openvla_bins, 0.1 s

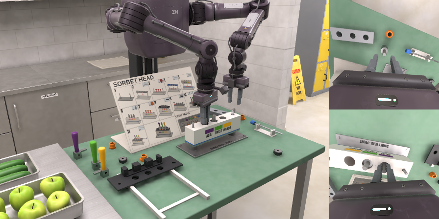R 161 43 1254, 2 93 36, -64 29 -71, 13. L 329 -41 1474, 2 93 36, 76 22 -61, 36. Base. Camera 604, -2 -93 -36

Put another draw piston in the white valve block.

128 128 128 128 128 128 60 128 135 131 127 127 126 83 128 128 128
